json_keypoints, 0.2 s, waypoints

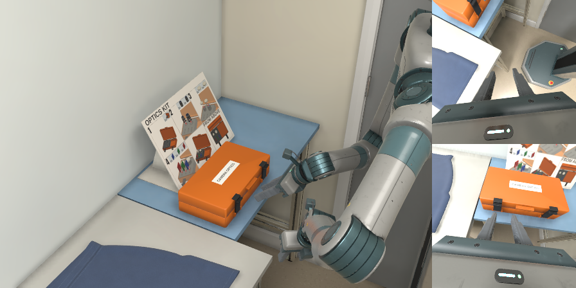R 481 38 121, 69 -14 -71, -20 -98 0, 42. L 332 294 126, 28 -37 -89, -89 -45 -9, 50. Base. Camera 193 1455 1337, 25 -78 -58, -95 -30 0
{"right": {"points": [397.7, 54.9, 205.3, 487.1, 68.7, 120.6, 474.9, 7.9, 120.5]}, "left": {"points": [298.8, 338.5, 232.5, 301.0, 278.2, 123.0, 362.9, 309.6, 129.1]}, "base": [0.0, 0.0, 0.000]}

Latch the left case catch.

{"right": {"points": [339.2, -5.0, 259.1, 430.5, 17.0, 174.4, 414.6, -61.4, 174.7]}, "left": {"points": [298.8, 338.1, 232.5, 301.0, 278.0, 122.9, 362.9, 309.3, 129.1]}, "base": [-0.1, 0.0, 0.000]}
